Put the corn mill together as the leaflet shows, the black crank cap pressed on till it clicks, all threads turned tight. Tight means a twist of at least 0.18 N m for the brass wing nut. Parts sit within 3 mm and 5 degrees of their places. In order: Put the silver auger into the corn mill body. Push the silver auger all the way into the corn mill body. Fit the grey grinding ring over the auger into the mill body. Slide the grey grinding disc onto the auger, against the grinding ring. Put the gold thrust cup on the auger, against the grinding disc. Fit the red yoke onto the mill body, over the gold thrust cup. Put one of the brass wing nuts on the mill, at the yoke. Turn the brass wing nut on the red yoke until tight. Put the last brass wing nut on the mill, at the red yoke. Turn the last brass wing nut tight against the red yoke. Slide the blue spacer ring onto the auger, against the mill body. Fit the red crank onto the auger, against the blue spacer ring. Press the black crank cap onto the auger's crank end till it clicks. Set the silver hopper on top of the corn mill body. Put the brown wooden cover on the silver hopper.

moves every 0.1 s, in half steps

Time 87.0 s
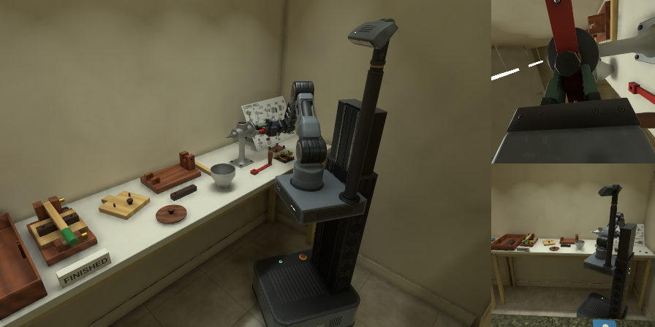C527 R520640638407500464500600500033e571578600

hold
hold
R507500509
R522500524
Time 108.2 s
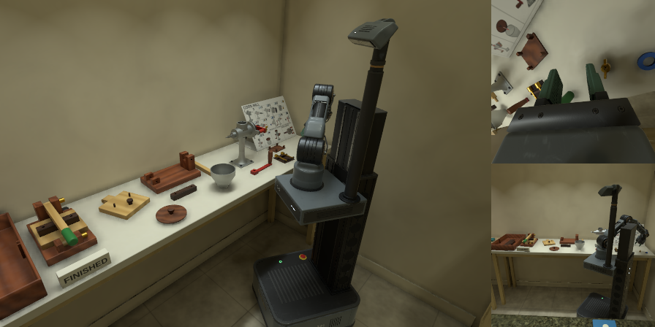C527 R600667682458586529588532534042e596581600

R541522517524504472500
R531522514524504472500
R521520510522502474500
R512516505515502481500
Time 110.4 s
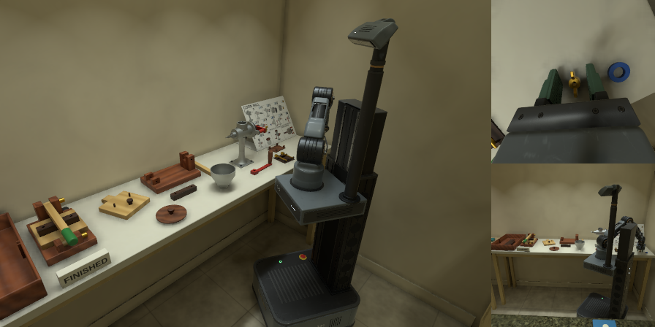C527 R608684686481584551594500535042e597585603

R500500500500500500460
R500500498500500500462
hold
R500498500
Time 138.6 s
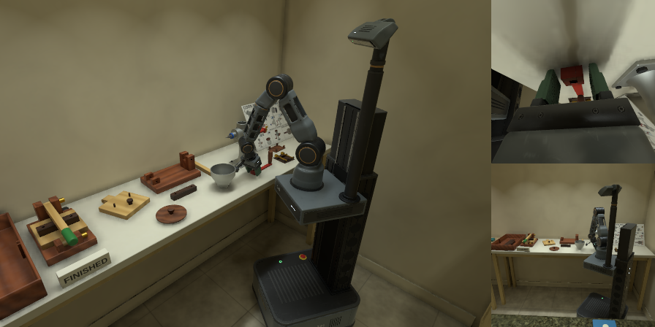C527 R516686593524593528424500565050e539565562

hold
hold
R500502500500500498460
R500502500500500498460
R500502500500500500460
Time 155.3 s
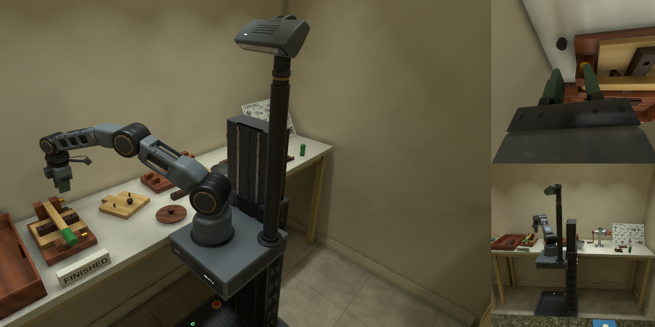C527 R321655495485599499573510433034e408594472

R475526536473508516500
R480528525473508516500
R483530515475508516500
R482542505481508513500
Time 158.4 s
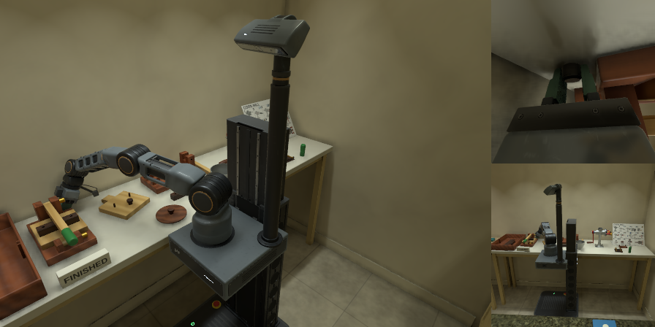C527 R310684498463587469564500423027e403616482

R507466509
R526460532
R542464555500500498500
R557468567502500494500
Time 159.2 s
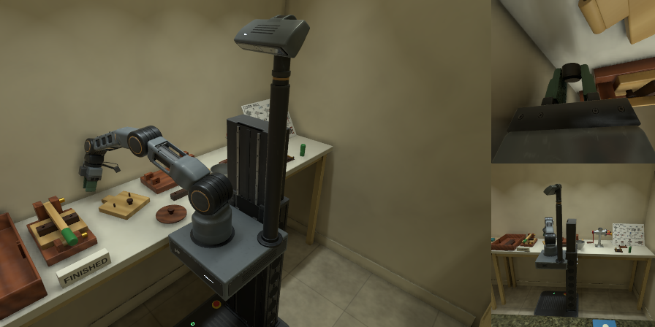C527 R333671523477595478566498425026e412601490

R581478570518494471500
R583480566518494473500
R583480564518494475500
R585478565518494475500
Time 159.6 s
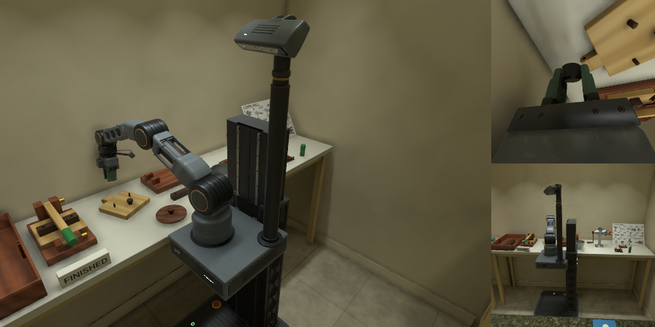C527 R351666537497599490569495428026e418595493

R588478563518494475500
R588480559516494477500
R590480559516496477500
R590480557516496477500
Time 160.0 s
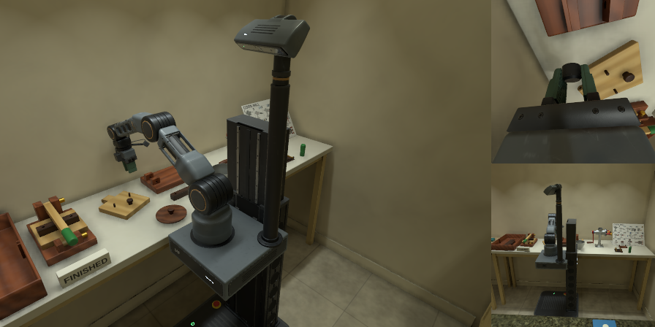C527 R371662550514599502570492429026e424589495

R590480555516494477500
R592480555516494477500
R592482553516496479500
R592482551516496479500
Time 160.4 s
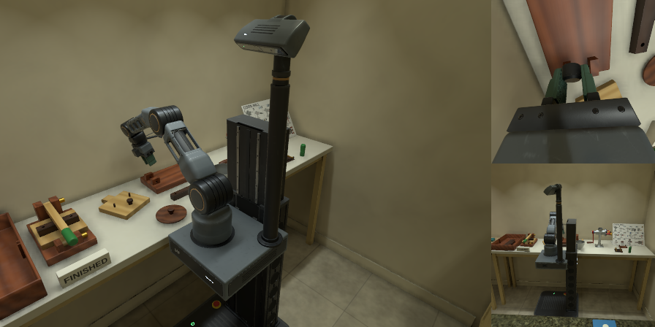C527 R392658562529595514571488431026e431583497

R595480549516494477500
R595480547516494477500
R595482547516496479500
R595482545516496479500
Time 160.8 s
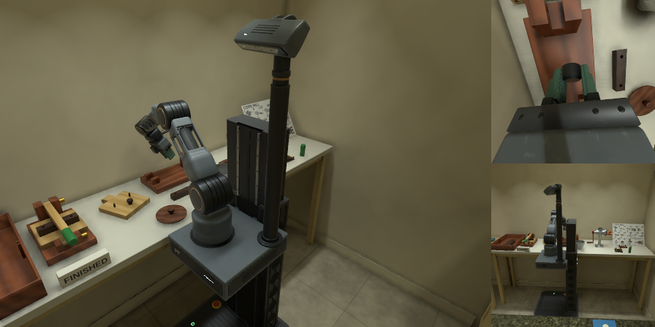C527 R413653573544586526571484432026e438579498

R595482545516494477500
R595482543516494477500
R597480541516494477500
R597482541518494477500
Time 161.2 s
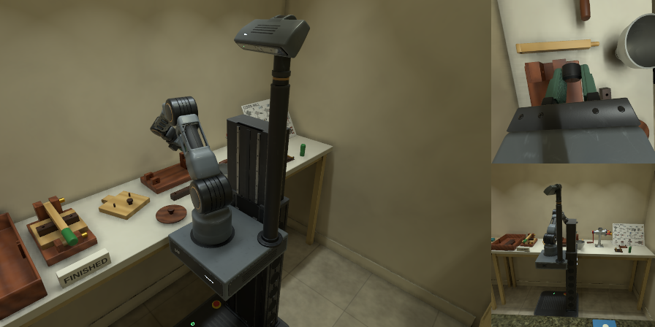C527 R435649582556574537571480433026e445575498

R597482541518494475500
R595482539518494473500
R593482539520494473500
R591484539520494475500
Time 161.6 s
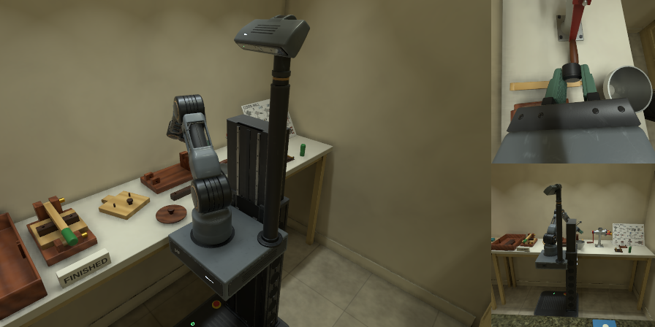C527 R457645590567556549570475433026e452573500

R587486539516494477500
R574490536509496487500
R558494532
R538496523502500498500
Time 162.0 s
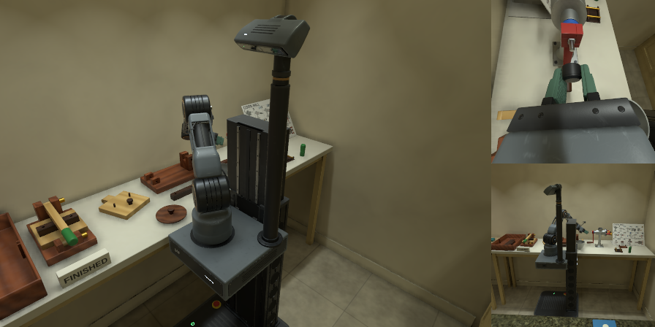C527 R472644598570547553569473433026e457574503

R521498516
R507500509
hold
hold
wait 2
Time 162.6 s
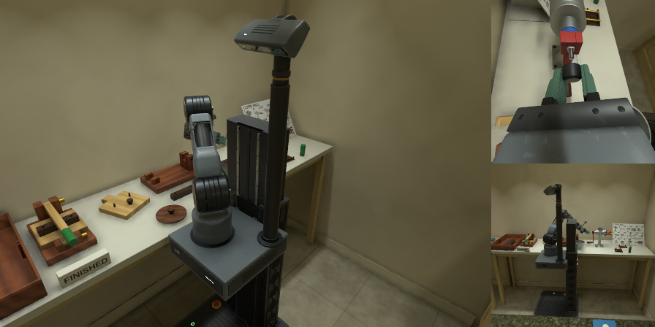C527 R474644599570547554569473433026e459575504

R506500504
R511500511
R513500511
R511500511
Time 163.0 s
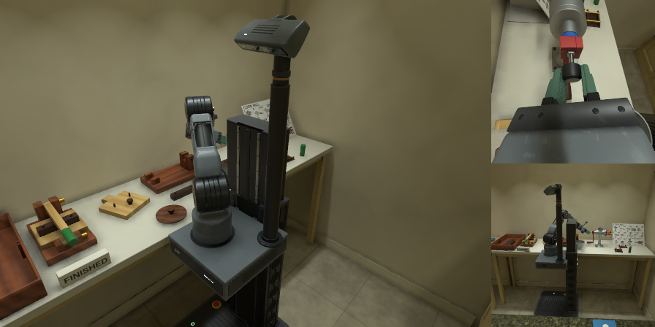C527 R476644601570547553569473433026e459576505

R509500511
R509500511
R513502515500500502500
R515502515
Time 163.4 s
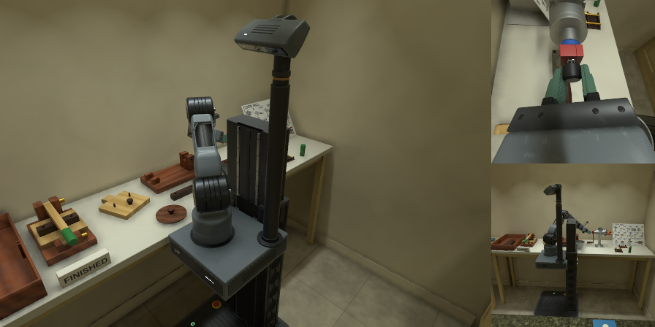C527 R478643603570547553569474432026e460577507

R513502515
R513502515
R515502515
R517502519
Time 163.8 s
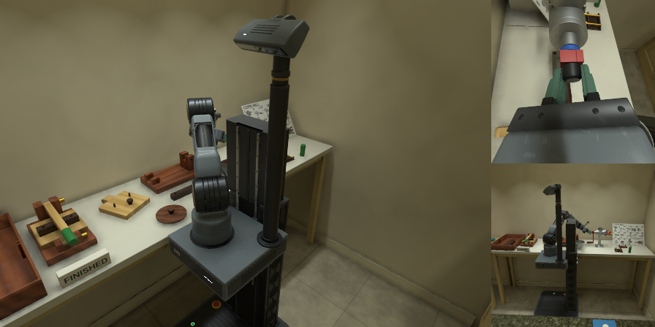C527 R479643604570547553569474433026e461577507

R517502519
R517502519
hold
hold
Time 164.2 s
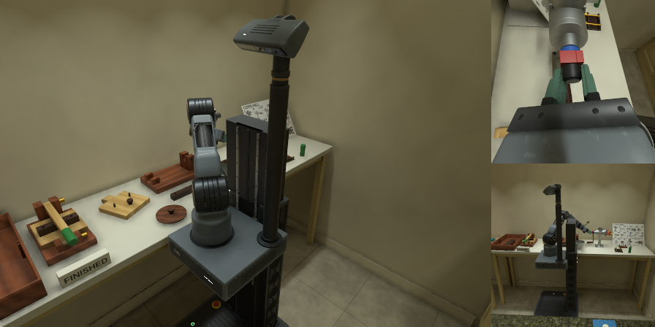C527 R479643605570547553569474432027e461578508

hold
hold
R509502511
R504502504
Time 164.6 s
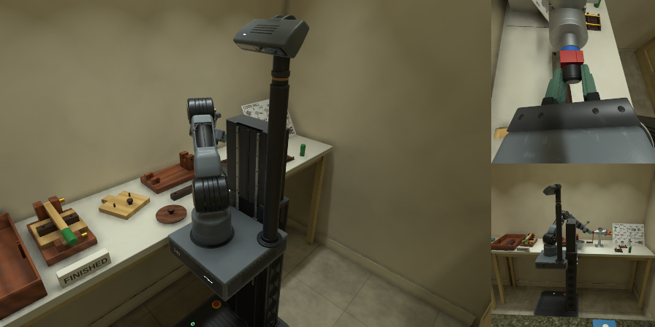C527 R479643605570547553569474432026e461577508

R498502500
R496502496
R496502496
R496502496
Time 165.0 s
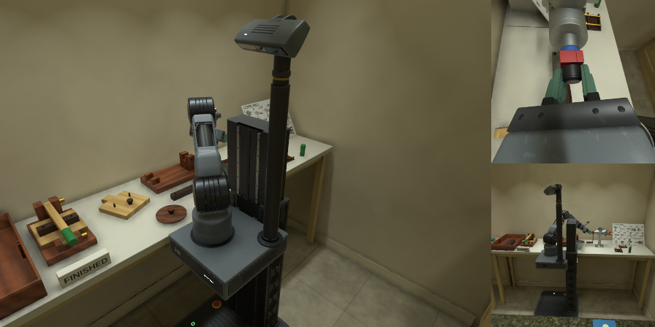C527 R479643605570547554569474433026e461577507

R494502496
hold
hold
hold
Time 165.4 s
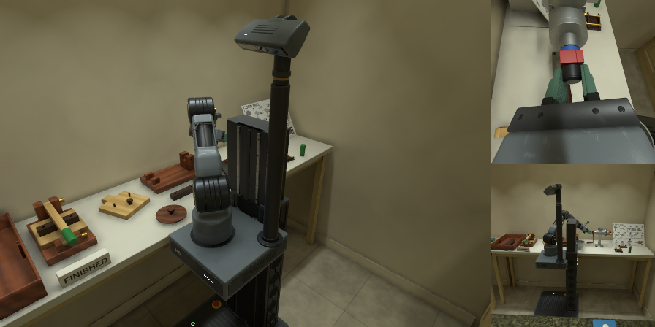C527 R479643604570547553569474432026e461577507

R496502498500500500513
hold
hold
R498500498
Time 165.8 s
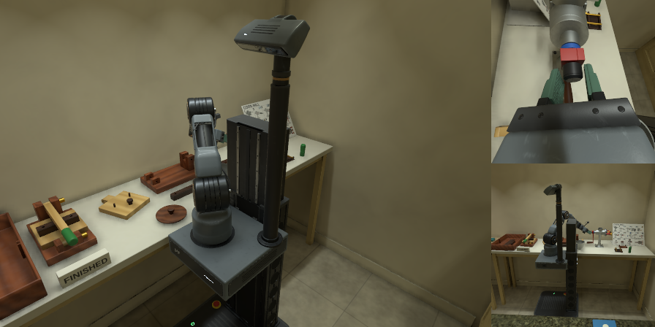C527 R478644604570547554569474433040e461577507

hold
hold
R493500491
R480500478
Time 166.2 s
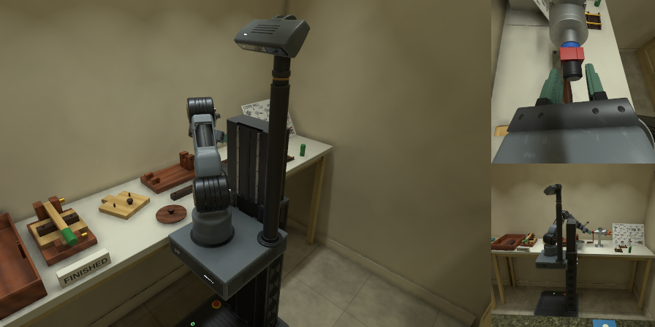C527 R478644603570547554569474433039e460577507

R463500463498496500500
R450500448494490500500
R441500437492484499500
R435500431490480501500
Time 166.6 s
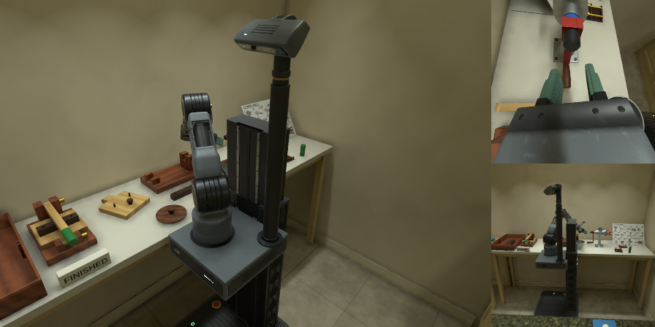C527 R467644593566549557574471439039e457571499

R433500427488476501500
R434500423488474501500
R436500421488472501500
R438500421486472501500
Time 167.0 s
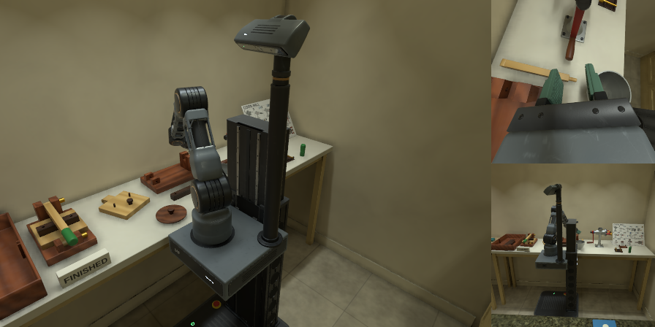C527 R453644576554554565584467457039e456563486

R440500419486472501500
R440500417486470501500
R442500413486470501500
R447500412484468501500
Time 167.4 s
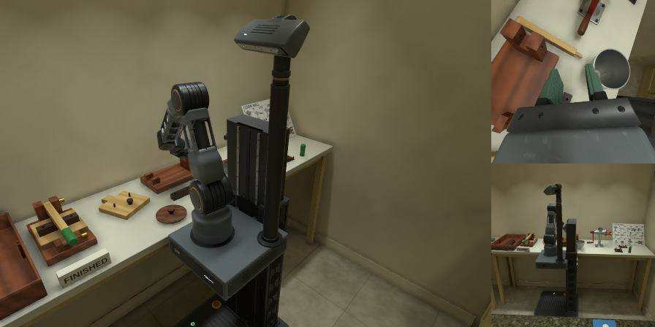C527 R439644557538561569592465480039e458557472

R449500412484468501500
R449498412484468503500
R449498410484468503500
R451500410486468501500
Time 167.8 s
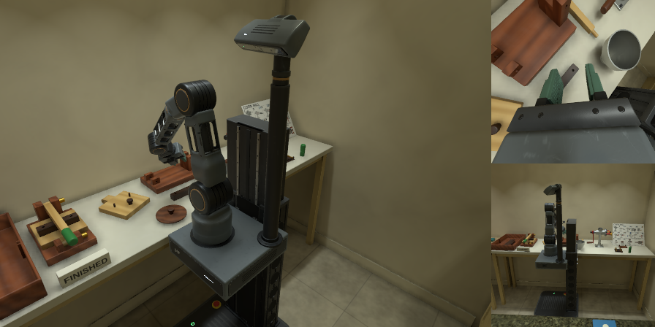C527 R428643538521570569593465508039e465554460

R451500410486468501500
R449498408484468501500
R451498406484470501500
R451500408486470501500
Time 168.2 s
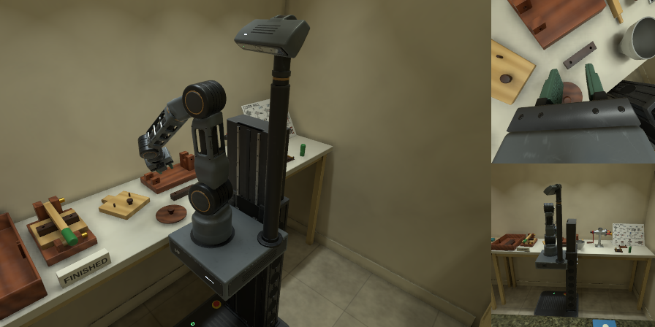C527 R417643517504577564589468533039e473553453

R449498410486470501500
R447498410486470501500
R449500412486472501500
R452500418486474501500
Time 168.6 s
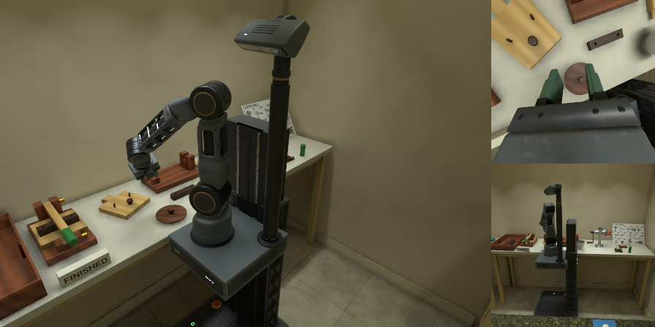C527 R406643497491583555579472555039e477553451

R459498435490480501500
R469498454494486502500
R482500475496492502500
R493500489
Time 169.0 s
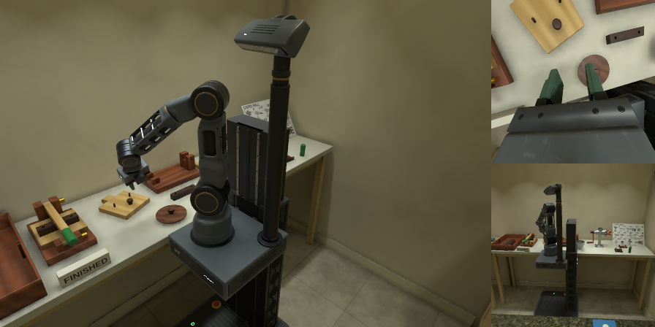C527 R399643487484585550573476564039e477553452

R496500498498498500500
R498500500
hold
B498500500
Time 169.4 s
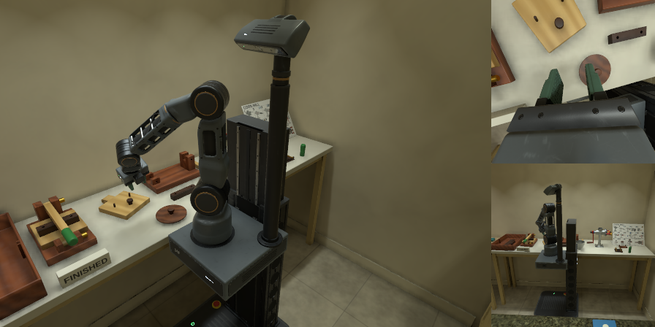C527 R399643486484586549572476565039e476553452

B493500500
B485500500
B477500501
B470500501
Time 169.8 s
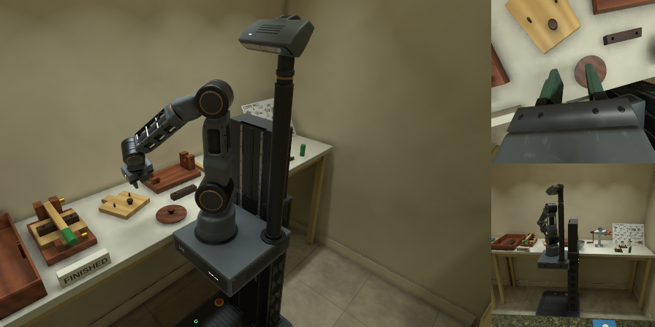C527 R403643491484586549572476565039e481553456

B463500501
B456500501
B451500502
B446500502
